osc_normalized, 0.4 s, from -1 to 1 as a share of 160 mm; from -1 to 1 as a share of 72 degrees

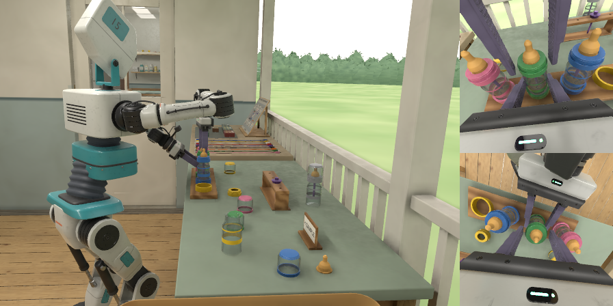R 432 -174 133, 0 0 -100, 54 84 0, 70. L 431 -173 67, 62 -54 -57, -66 -75 0, 55. Base. Camera -668 -1393 493, 71 67 -21, 69 -72 2

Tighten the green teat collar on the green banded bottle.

[-0.001, -0.001, 0.003, 0.001, 0.000, 0.636, -0.09, 0.000, 0.000, 0.000, 0.000, 0.000, 0.000, 0.30, 0.000, 0.000, 0.000]
